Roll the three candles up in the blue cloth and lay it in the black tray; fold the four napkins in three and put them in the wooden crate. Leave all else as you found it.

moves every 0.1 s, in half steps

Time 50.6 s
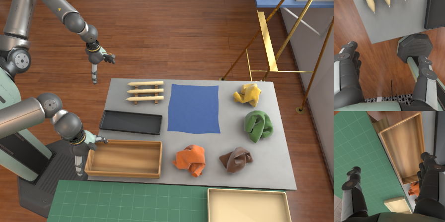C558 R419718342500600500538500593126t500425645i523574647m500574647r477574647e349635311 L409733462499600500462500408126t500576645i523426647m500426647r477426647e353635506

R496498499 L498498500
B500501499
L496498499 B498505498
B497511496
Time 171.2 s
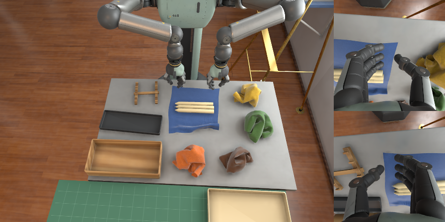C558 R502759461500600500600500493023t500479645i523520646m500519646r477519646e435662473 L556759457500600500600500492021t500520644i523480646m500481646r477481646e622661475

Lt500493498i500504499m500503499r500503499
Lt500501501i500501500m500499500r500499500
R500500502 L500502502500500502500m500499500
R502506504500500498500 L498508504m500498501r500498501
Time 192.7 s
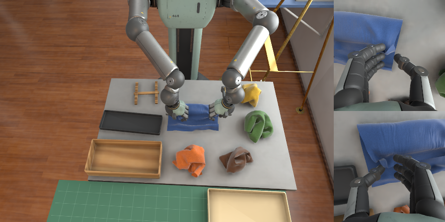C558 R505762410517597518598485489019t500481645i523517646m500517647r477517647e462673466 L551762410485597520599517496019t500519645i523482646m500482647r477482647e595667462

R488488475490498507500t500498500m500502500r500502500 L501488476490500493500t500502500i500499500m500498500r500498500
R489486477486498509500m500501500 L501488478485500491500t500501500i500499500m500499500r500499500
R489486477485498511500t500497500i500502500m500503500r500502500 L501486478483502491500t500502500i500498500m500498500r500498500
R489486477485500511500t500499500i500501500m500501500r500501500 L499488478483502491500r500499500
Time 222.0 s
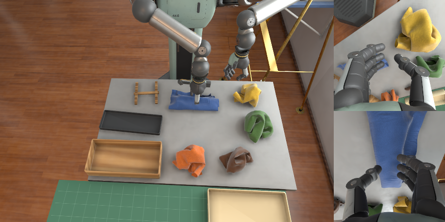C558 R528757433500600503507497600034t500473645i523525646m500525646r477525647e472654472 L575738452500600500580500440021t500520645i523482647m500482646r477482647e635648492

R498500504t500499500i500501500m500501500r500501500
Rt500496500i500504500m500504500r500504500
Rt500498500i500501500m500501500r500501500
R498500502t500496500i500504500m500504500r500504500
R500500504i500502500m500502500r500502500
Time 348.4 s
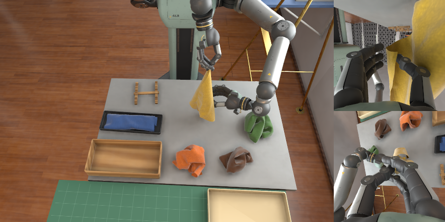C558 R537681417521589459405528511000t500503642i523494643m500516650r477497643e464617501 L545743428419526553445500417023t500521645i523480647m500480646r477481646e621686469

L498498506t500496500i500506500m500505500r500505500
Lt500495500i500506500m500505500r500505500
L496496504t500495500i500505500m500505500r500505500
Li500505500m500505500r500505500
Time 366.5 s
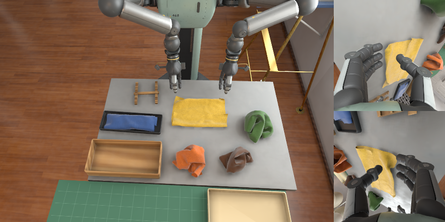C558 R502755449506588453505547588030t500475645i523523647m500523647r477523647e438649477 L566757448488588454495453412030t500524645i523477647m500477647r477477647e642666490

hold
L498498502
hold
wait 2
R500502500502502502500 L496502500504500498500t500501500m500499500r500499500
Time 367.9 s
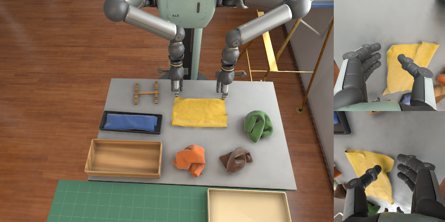C558 R504761447500594465505535593035t500473645i523526647m500526647r477526647e443653474 L563762444497598478494478403037t500528645i523473647m500473647r477473647e629662479

R504518494514502503500t500501500i500499500m500499500r500499500 L491518488522498495500t500501500i500499500m500499500r500499500
R502518494516500501500t500501500 L493520490518500497500t500501500
R500518494516500499500t500502500m500498500r500498500 L498522496516500499500i500501500m500501500r500501500
R500516496514500499500t500503499i500497499 L500520500512500499500
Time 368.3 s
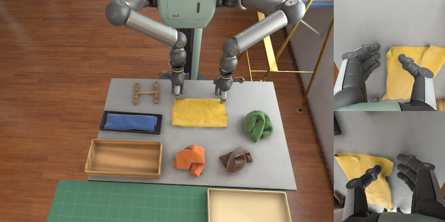C558 R505766446499597476506524597034t500473645i523525647m500525647r477525647e444657472 L562767442500600493494493400039t500529645i523472647m500472647r477472647e623664474

R500510498510500499500t500501500i500499500 L500514500508500498500
R500504500
Re502498500 L500502500500500500500
hold
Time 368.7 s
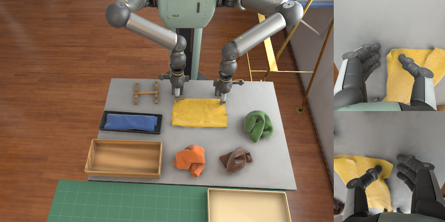C558 R505768446499598480506520598032t500474645i523524647m500524647r477524647e444658472 L562769442500600497494497400039t500529645i523473647m500473647r477473647e622665473

R500498500500500500500
hold
Rt500501500i500497500m500498500r500498500 Lt500498500i500502500m500502500r500502500
Rt500505500i500494500m500495500r500495500 L500500502t500495500i500505500m500506500r500505500
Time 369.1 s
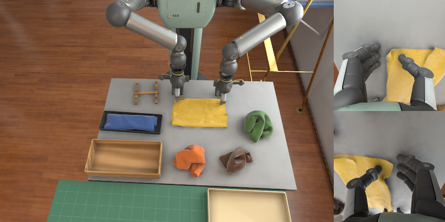C558 R505768445499598481506519598032t500474645i523524647m500524647r477524647e444658472 L562769442500600497494497400038t500529645i523473647m500473647r477473647e622665473

R498500500m500495500r500495500 Li500505500
R498500498t500505500i500494500m500495500r500495500 L502500502t500495500i500505500m500506500r500505500
R498500498498500500500t500505500i500494500m500495500r500494500 L502500504500500498500t500495500i500506500m500506500r500505500
Rt500505500i500494500m500495500r500495500 Lt500495500i500505500m500505500r500505500
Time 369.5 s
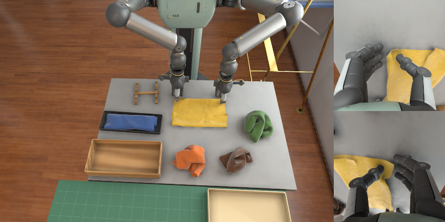C558 R505768445499598480506520598021t500480645i523517647m500518647r477518647e444658472 L562769442500600497494497400026t500523645i523479647m500480647r477478646e622665473

R500500500t500505500i500494500m500495500r500494500 L500500504500500500500t500495500i500506500m500505500r500505500
Rt500505500i500494500m500495500r500494500 Lt500495500i500506500m500506500r500505500
R498500500498500500500t500505500i500494500m500495500r500494500 L500500504t500495500i500506500m500505500r500505500
R498500498t500505500i500494500m500495500r500494500 Lt500495500i500506500m500505500r500505500
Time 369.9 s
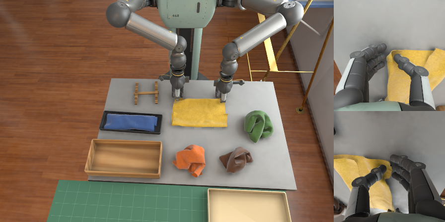C558 R505768444499598480506520598011t500485645i523511647m500513647r477512647e444659471 L562769442500600498494498400016t500519645i523485647m500485647r477483646e622665473

Rt500505500i500494499m500495500r500494500 L500500502502500500500t500495500i500506500m500505500r500505500
Rt500505500i500494499m500495500r500494500 L502500502t500495500i500506500m500505500r500505500
R500500500498500500500t500505500i500494500m500494500r500494500 L502500504t500495500i500506500m500505500r500505500
Rt500505500m500494500r500494500 Lt500495500i500506500m500505500r500505500
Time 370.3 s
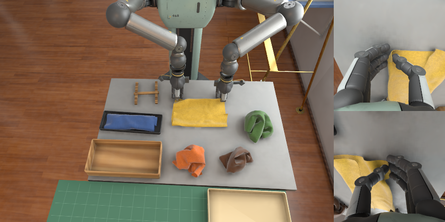C558 R505768444498598478506522597000t500490645i523503647m500507647r477504647e445659471 L562769443500600499494499400003t500513645i523493647m500492647r477490646e622666473

Rt500505500i500497500m500494499 Lt500495500i500506500m500505500r500505500
Rt500505500m500494499 Lt500495500i500505500m500506500r500505500
R498498500t500506500 Lt500494499r500505500
Rt500505498i500498499m500495498r500498499 Lt500498499m500502499r500505500
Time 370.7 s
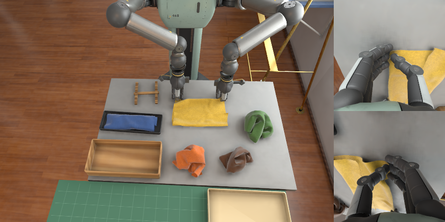C558 R505768444498598478506522597000t500493646i523500647m500506649r477500647e445659471 L562769443500600499494499400000t500511646i523499647m500493648r477495647e622665473

Rt500511494i500495497m500490495r500495497 Lt500496499m500504499r500501500
Rt500517491i500492496m500487494r500493496 Lt500490496i500504498m500507497r500502499
Rt500517491m500485494r500493497 Lt500485493i500507497m500510496r500504497
Rr500496498 Lt500481491i500508496m500513495r500507497
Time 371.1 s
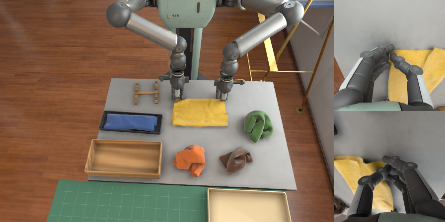C558 R505768444498598478506522597000t500496645i523494644m500508649r477494644e445659471 L562769443500600499494499400000t500510646i523502646m500493648r477498646e622665473

Lr500505497
Rm500484493 Lt500482491
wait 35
Rt500512494i500501501m500485494r500501501
Rt500511494m500486494r500502501
R498498502t500506496i500506502m500490495r500506502
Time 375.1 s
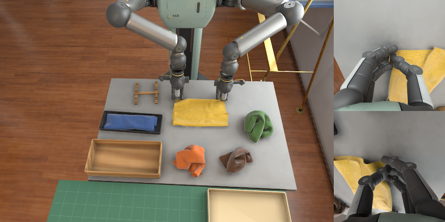C558 R505768444498598478506522597000t500497644i523493644m500508649r477493643e444659471 L562769443500600498494498400000t500509646i523508643m500492648r477503643e622665473

R498496500t500503498i500507502m500492496r500507502
R498496500t500496500i500512502m500498497r500512502
R498496500498500498500t500499500i500507502m500496498r500507502
R498496500t500496500i500508501m500499498r500508501
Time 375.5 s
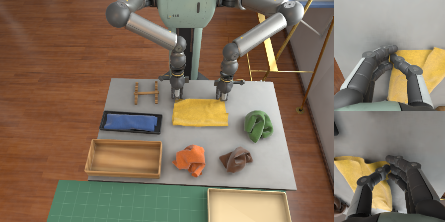C558 R504768443499597478506522597000t500493645i523503646m500508648r477503646e444658472 L562769443500600498494498400000t500509646i523508643m500492648r477503643e622665473

R498496500t500498500i500504501r500504501
R498496500t500495500i500506500m500502499r500506500
R498498500504500500500t500498500i500502500m500500499r500502500
R498498498512500499500t500496500i500505500m500503500r500505500
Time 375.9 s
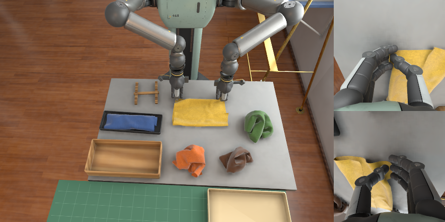C558 R504767443499598479506521597001t500490645i523508646m500509646r477508646e443658472 L562769443500600498494498400000t500509646i523508643m500492648r477503643e622665473

R498500498518500499500t500498500i500502500m500502500r500502500
R500502498520500499500t500495500i500505500m500505500r500505500
R500502498520500499500t500498500i500502500m500502500r500502500
R500502498520500499500t500495500i500504500m500504500r500504500
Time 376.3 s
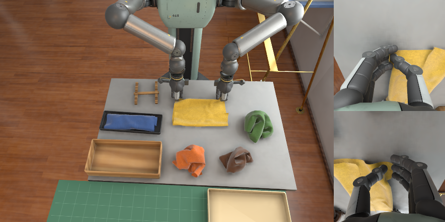C558 R504768443500600491506509599007t500487645i523512646m500512646r477512646e443660471 L562769443500600498494498400000t500509646i523508643m500492648r477503643e622665473

R498502496520500499500t500498500i500502500m500502500r500502500
R498504496518500499500t500495500i500505500m500505500r500505500
R500504498516500499500t500493500i500507500m500507500r500507500
R500502500512500499500t500492500i500508500m500508500r500508500
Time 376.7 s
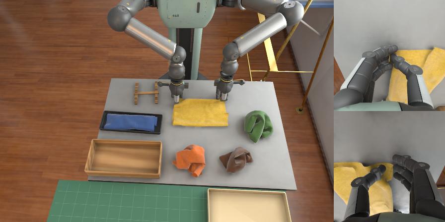C558 R504769442501600507506493600017t500483645i523517646m500517646r477517646e445663470 L562769443500600498494498400000t500509646i523508643m500492648r477503643e622665473

R498500500508500500500t500493500
R498500500504500500500t500493500
hold
Rt500495501
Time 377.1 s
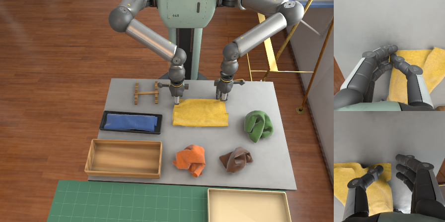C558 R504769442501599511506489599028t500477644i523522646m500522646r477522646e446663470 L562769443500600498494498400000t500509646i523508643m500492648r477503643e622665473

Rt500495501
hold
R498498502498506500500
R498494502494512502500t500497501
R500488502492520502500t500498501
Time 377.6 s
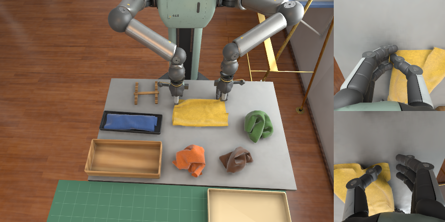C558 R504768442501600509510491599032t500473645i523522646m500522646r477522646e446663470 L562769443500600498494498400000t500509646i523508643m500492648r477503643e622665473

R502484502490526503500t500500501
R502482502488530503500t500501500m500499500e496488504
R502484504488534503500t500507498i500497499m500497499r500497499
R502488502494536502500t500503499i500499500m500499500r500499500
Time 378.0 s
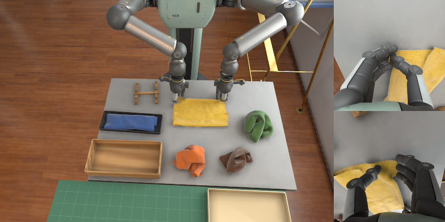C558 R504765442500600501532499595030t500474645i523522646m500522646r477522646e444661471 L562769443500600498494498400000t500509646i523508643m500492648r477503643e622665473

R504494500498536500500t500505499i500498500m500498500r500499500
R504496500500536500500t500500501i500501501m500501501
R504498500500538500500t500502500i500499500m500499500
R504496498500538500500t500499500i500501500m500501500
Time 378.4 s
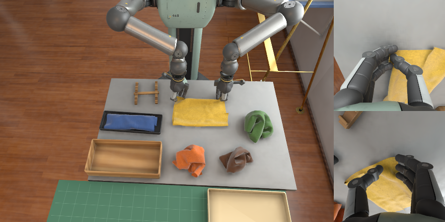C558 R505764441500600500554500584026t500477645i523521647m500521647r477521646e444663470 L562769443500600498494498400000t500509646i523508643m500492648r477503643e622665473

R504496498500536500500t500500501i500499500
R504498500498536500500i500500501
R504498500498538500500i500500501
R504496500500538500500i500501500
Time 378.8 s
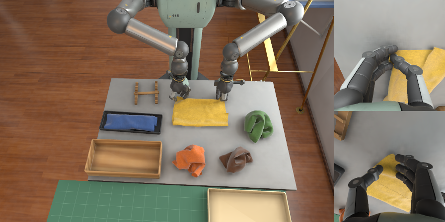C558 R506764441500600500578500563027t500477645i523521647m500522647r477521646e444665469 L562769443500600498494498400000t500509646i523508643m500492648r477503643e622665473

R504496500500536500500t500501499i500499499m500499500e508504498
R504498500500536500500e512496499
R504498500500536500500e514488501
R504500498500536500500
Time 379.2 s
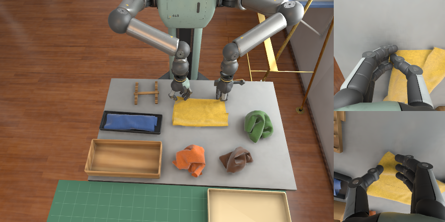C558 R508763440500600500592500539025t500478645i523520646m500521646r477521646e446664470 L562769443500600498494498400000t500509646i523508643m500492648r477503643e622665473

R504502498500536498500
R502506500500538496500
R500508498500538494500e488514499
R502510500500536492500
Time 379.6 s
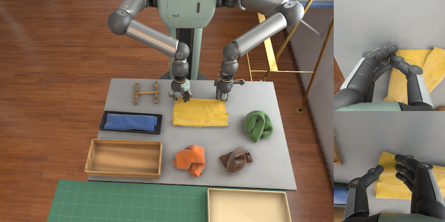C558 R508765439502600500599498512025t500478645i523520646m500521646r477521646e444666469 L562769443500600498494498400000t500509646i523508643m500492648r477503643e622665473

R502510500500534494500
R502512500500524496500
R500514500500514496500
R500514502
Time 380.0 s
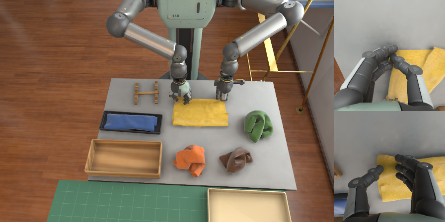C558 R509768439506600499600494493025t500478645i523520646m500521646r477521646e442670469 L562769443500600498494498400000t500509646i523508643m500492648r477503643e622665473

R500510502500502500500
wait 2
R498502502
Rt500499501
hold
